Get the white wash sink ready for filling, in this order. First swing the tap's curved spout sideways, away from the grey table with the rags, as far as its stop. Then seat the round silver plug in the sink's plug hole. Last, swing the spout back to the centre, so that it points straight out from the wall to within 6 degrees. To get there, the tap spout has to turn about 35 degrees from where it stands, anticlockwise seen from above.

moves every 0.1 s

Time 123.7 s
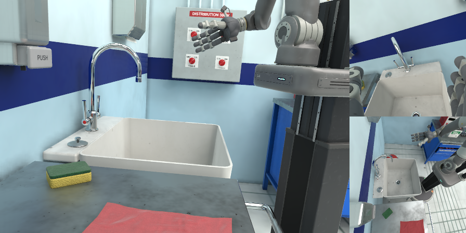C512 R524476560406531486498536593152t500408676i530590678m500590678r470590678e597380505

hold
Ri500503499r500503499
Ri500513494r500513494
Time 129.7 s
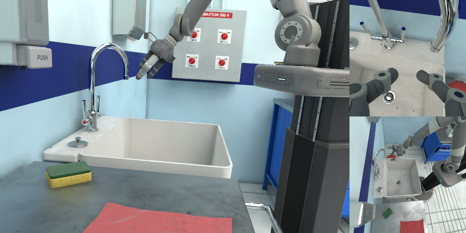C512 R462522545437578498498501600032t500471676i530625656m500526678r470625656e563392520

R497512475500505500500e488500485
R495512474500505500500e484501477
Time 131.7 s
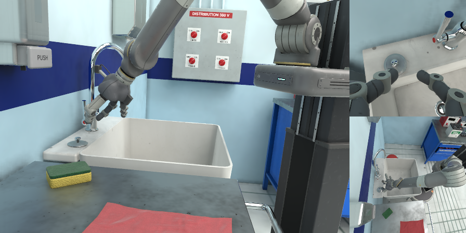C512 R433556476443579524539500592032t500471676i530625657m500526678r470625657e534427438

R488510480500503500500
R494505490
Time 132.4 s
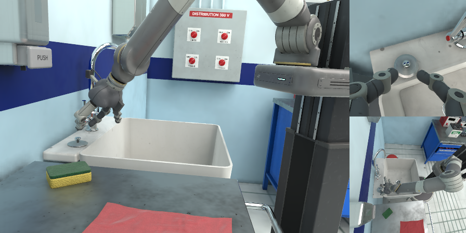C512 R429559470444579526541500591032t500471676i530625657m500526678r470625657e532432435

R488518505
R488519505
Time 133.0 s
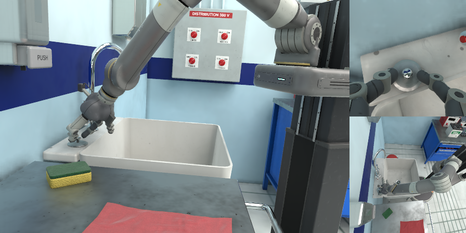C512 R422571473444579526541500591032t500471676i530625657m500526678r470625657e525443438

hold
hold
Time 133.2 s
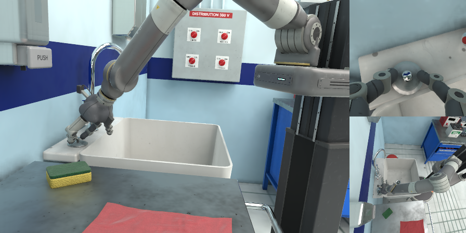C512 R421572473444579526541500591032t500471676i530625657m500526678r470625657e524444438

R500500500
hold
Rt500504500m500496500
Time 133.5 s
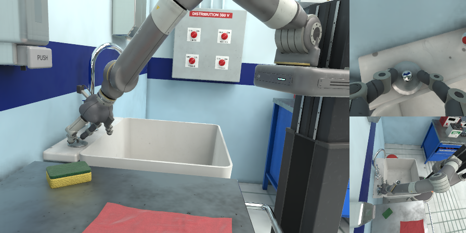C512 R421572473444579526541500591032t500471676i530625657m500526678r470625657e524444438

Rt500512500m500488500
Rt500502499i500499501m500497499r500499501
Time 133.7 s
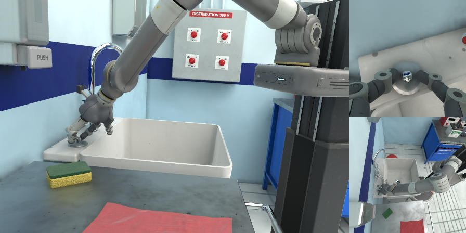C512 R421572473444579526541500591024t500475676i530625657m500522678r470625657e524444438

Rt500507498i500496503m500490497r500496503
Rt500502499i500499500m500497499r500499500
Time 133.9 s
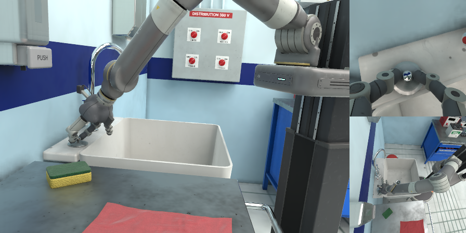C512 R421572473444579526541500591019t500477675i530624658m500519677r470624658e524444438

Rt500508498i500497502m500489497r500497502
Rt500513496i500494505m500481493r500494505
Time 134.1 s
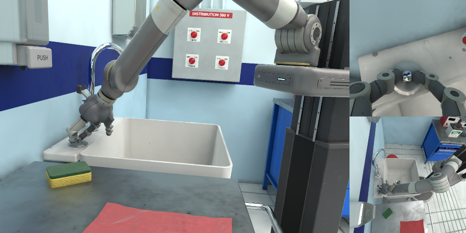C512 R421572473444579526541500591017t500478675i530622658m500518677r470622659e524444438

Rt500515495i500493506m500477491r500493506
R501498500i500492506m500478491r500492506
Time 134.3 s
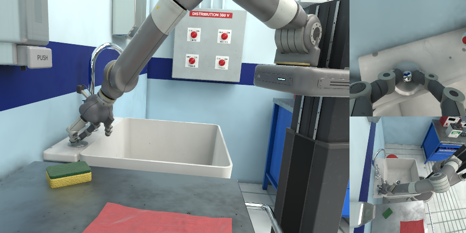C512 R421572473444579526541500591015t500479675i530618663m500517677r470618663e524444438

R504492498i500492506r500492506
R508485496i500492505r500492505
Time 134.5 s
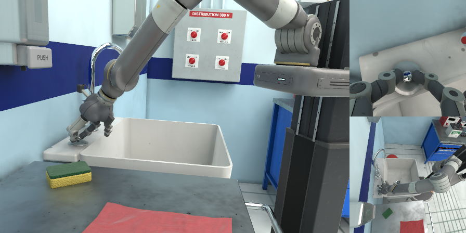C512 R421570473444579525541500591014t500480675i530613666m500517677r470613666e525443438

R516481493i500492505r500492505
R522480491i500492505r500492505
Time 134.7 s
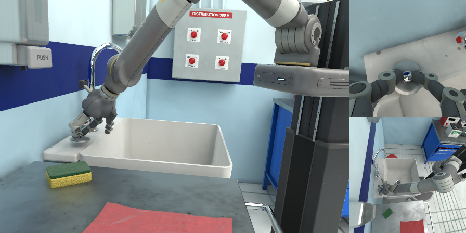C512 R425566472444579525541500591014t500480675i530608669m500517677r470608669e528439436

R520484491i500492505r500492505
R514489494i500492504r500492504
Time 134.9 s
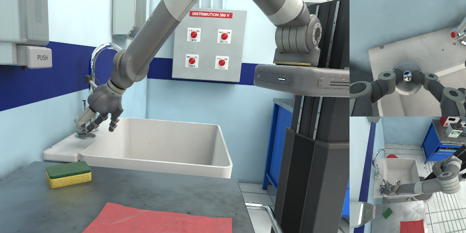C512 R429562469444579525541500591014t500480675i530603672m500517677r470603672e532435434

R507496498i500493504m500478490r500493504
R501499499i500494503r500494503
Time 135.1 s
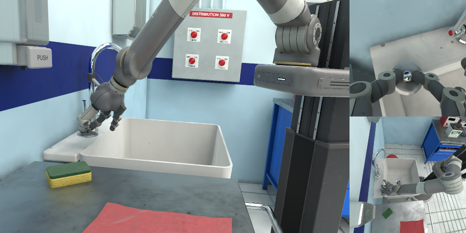C512 R431561469444579525541500591014t500480675i530599674m500517677r470599674e534433433

R500500500
hold
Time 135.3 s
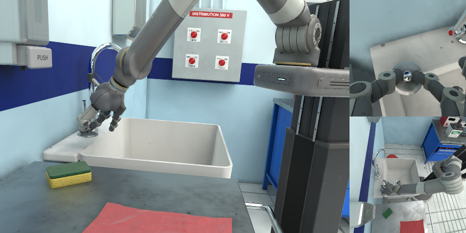C512 R431561469444579526541500591014t500480675i530595676m500517677r470595676e534433433

Ri500509495r500509495
hold
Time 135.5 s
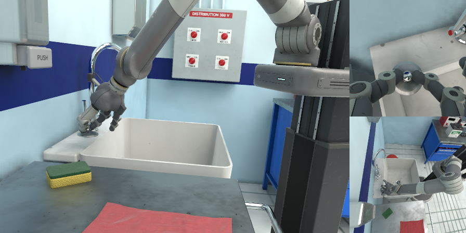C512 R431561469444579526541500591014t500480675i530600674m500517677r470600674e534433433

Ri500510495r500510495
Ri500509494r500509494
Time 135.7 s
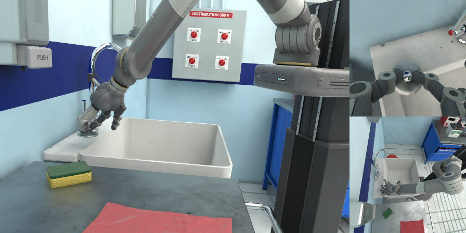C512 R431561469444579526541500591014t500480675i530606671m500517677r470606671e534433433

Ri500509494r500509494
Ri500509494r500509494
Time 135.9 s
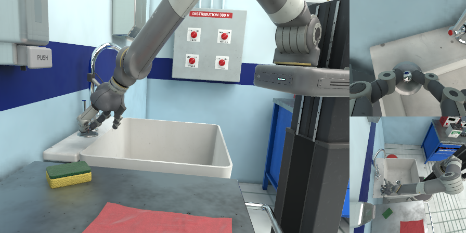C512 R431561469444579526541500591014t500480675i530611667m500517677r470611667e534433433

Ri500509494r500509494
Ri500509493r500509493
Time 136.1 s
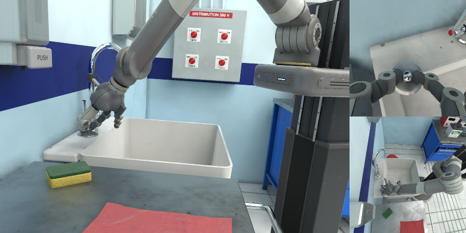C512 R431561469444579526541500591014t500480675i530617663m500517677r470617663e534433433

hold
hold
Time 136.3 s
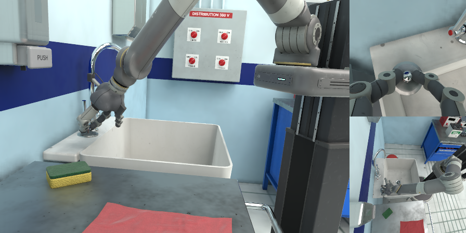C512 R431561469444579526541500591014t500480675i530621660m500517677r470621660e534433433

hold
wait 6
Re499498503
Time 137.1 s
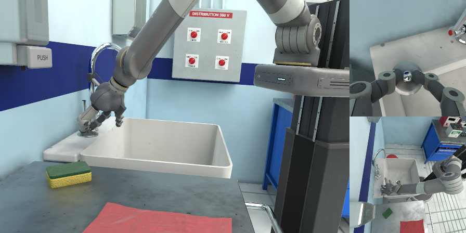C512 R431561469444579526541500591014t500480675i530622659m500517677r470622659e534433433

hold
Re499497503
